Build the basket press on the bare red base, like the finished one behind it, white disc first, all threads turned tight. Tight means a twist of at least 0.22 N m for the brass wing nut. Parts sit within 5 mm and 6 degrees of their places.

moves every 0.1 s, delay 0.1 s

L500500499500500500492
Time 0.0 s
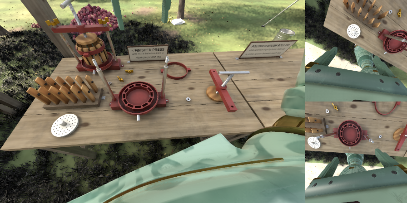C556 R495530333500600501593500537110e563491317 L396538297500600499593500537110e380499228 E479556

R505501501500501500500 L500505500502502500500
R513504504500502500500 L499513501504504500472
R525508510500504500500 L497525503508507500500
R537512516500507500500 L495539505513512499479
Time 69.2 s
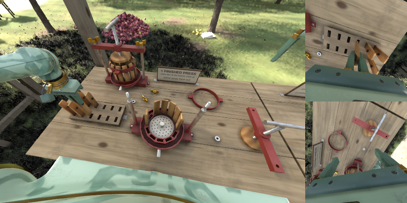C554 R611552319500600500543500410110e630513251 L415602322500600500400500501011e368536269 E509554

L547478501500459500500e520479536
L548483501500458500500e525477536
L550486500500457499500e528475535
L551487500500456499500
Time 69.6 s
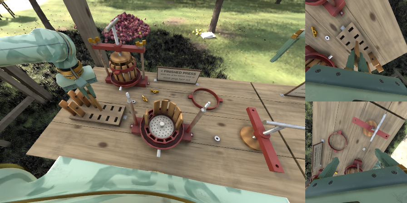C554 R611553319500600500543500410110e629513251 L433592323499600500413499451011e376528284 E509554

L552489500500456499500
L552491500500457499500
L551493499500457499500
L552495498500456499500
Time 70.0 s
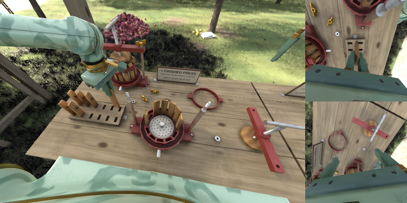C554 R611552319500600500543500410110e629513251 L456587323499600500462499408011e393515298 E509554

L553496497500455499500
L552500493501454499500e554474513
L550505488501454499500
L545513485501457499500
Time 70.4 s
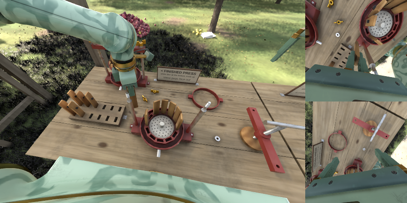C554 R611552319500600500543500410110e629513251 L479585322499600499528499404011e416504307 E509554

L537521484500463498500
L521523490500478498500
L508519496
L501511499500498499500
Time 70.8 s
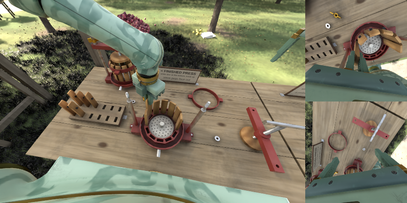C554 R611552319500600500543500410110e629513251 L497594315499600500578500437011e435501310 E509554

hold
hold
L500499500
hold
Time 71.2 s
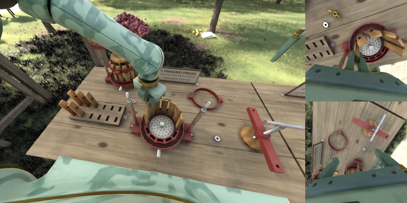C554 R611552319500600500543500410110e629513251 L497597315500600500579500439011e436502310 E509554

L500501500
L500504500500501501500
L500507499
L499510499
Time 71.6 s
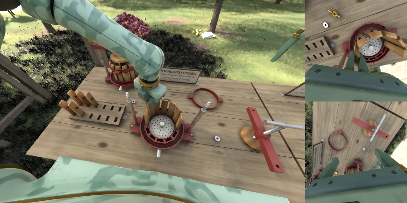C554 R611552319500600500543500410110e629513251 L497598315499600500578500438011e437503311 E509554

L499511499
L500511500
L500510500
L500509499
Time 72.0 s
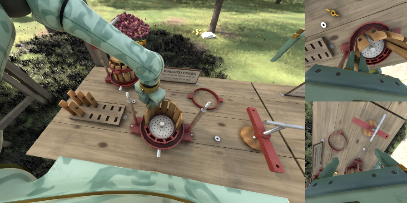C554 R611552319500600500543500410110e629513251 L497602315499600500578500438011e438506312 E509554

hold
hold
hold
L500500500
L500500500501500500515
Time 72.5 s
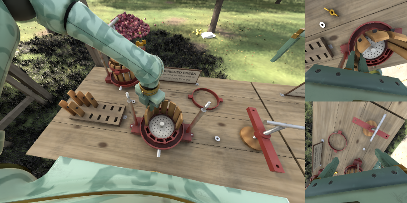C554 R611552319500600500543500410110e629513251 L497605315499600500578500438011e439507313 E509554

hold
hold
hold
L499498499
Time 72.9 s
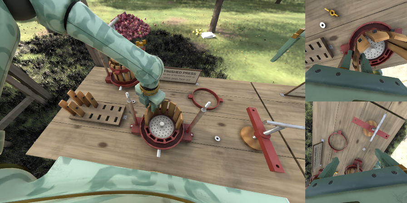C554 R611552319500600500543500410110e629513251 L497605315499600500578501438026e439507313 E509554

L499490499
L499480500
L493467502
L484460504499499500500
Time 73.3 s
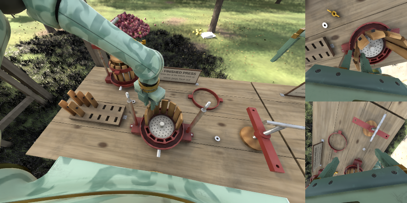C554 R611552319500600500543500410110e629513251 L497598315499600500578501438026e437504311 E509554

L469468509
L455481514500499500500
L449490516500497500500e447508488
L447495516500496500500e447516487
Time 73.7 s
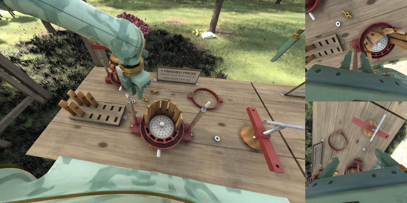C554 R611552319500600500543500410110e629513251 L481586320500600500580500439026e421498306 E509554

L446499515500494501500e448523486
L446503514500492501500e450529484
L446507514500490501500e455528481
L447509514500488501500e461527479
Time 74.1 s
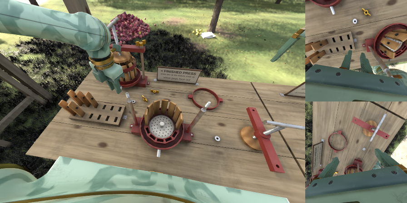C554 R611552319500600500543500410110e629513251 L458586327500600500585500448026e397508299 E509554

L447510515500486500500e466527478
L446511514500486500500e471523477
L446511514500486501500e475524478
L447514514500486501500e479525480
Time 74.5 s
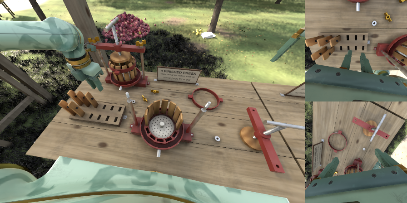C554 R611552319500600500543500410110e629513251 L435591333501600500594499466026e382519288 E509554

L451520514500486501500e484519483
L457524512500488501500
L472524508500493501500
L488520504501497501500
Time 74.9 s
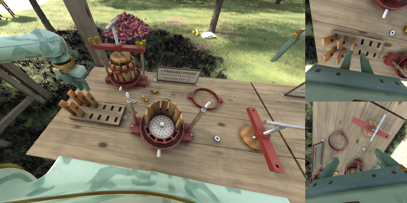C554 R611552319500600500543500410110e630513251 L416598338500600500599500483026e374528281 E509554

L496512501
hold
hold
hold
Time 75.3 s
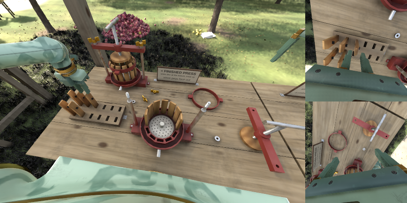C554 R611552319500600500543500410110e629513251 L413604339499600500599501486026e374531281 E509554

L501506500500499500500
L501513501499499500500
L500519501
L500521500
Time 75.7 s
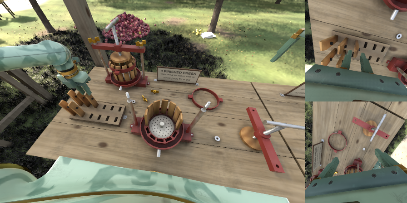C554 R611552319500600500543500410110e629513251 L413607339499600500599501487026e375531282 E509554

L500519500e500510501
L500514500
L500508499
hold
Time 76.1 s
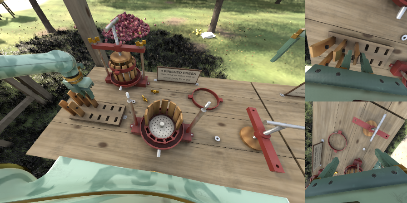C554 R611552319500600500543500410110e630513251 L413616339499600499599501487026e376535284 E509554

hold
L500499500500500499474
hold
L500500499
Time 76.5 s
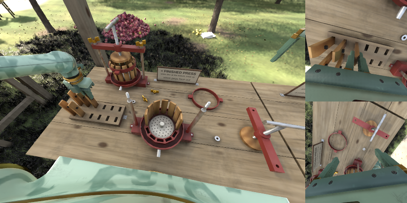C554 R611552319500600500543500410110e629513251 L413616339500600499599500487011e375535284 E509554

hold
L500499499
L500491499
L500482499
L502474498
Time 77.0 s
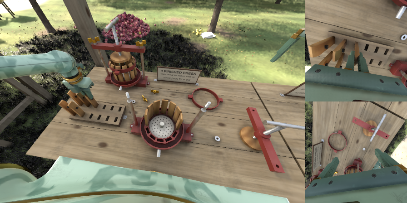C554 R611552319500600500543500410110e630513251 L413614339500600499599500487011e375535283 E509554

L506468495
L518468486500502500500
L530472477500504500500
L537477472499504501500
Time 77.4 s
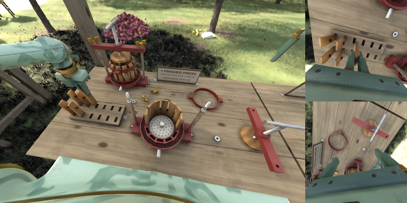C554 R611552319500600500543500410110e630513251 L416603337500600500599500486011e374531280 E509554

L541481469499504500500e507487507
L542485468499505500500e508486510
L541487468499505500500e512485514
L542488468500504499500
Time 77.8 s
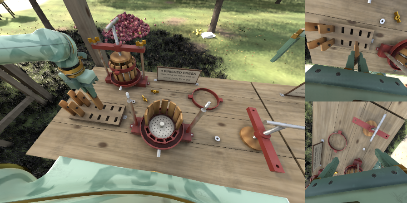C554 R611552319500600500543500410110e629513251 L432594325500600500598500480011e376526283 E509554

L543488468500504499500
L544489469499505500500
L545490470499505500500
L547491472499505499500
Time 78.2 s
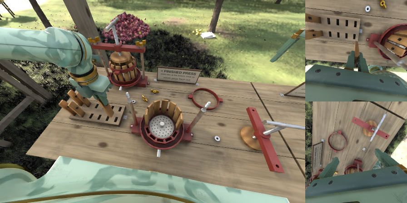C554 R611552319500600500543500410110e630513251 L451588312500600500596501473011e385518292 E509554

L548492474500505499500
L548494476500506499500
L550495479499506499500
L552497483499506499500
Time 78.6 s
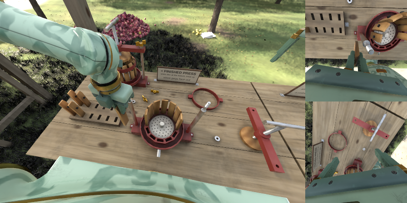C554 R611552319500600500543500410110e629513251 L471585300499600500594501466011e405509304 E509554

L554499487500507499500
L554502492500507499500
L554504496500507499500
L555506497500508499500
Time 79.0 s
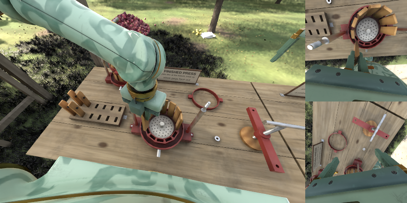C554 R611552319500600500543500410110e629513251 L497584293499600500589501455011e431505311 E509554

L555508497500509499500
L551515497500510498500
L544521498500510498500
L527523499500507499500
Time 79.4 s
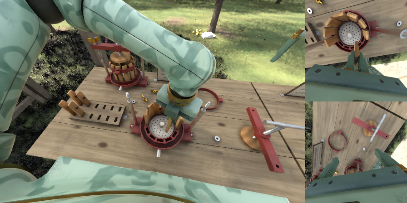C554 R611552319500600500543500410110e629513251 L517587293499600500584501445011e455509313 E509554

L510520499500503499500
L502512499
hold
hold
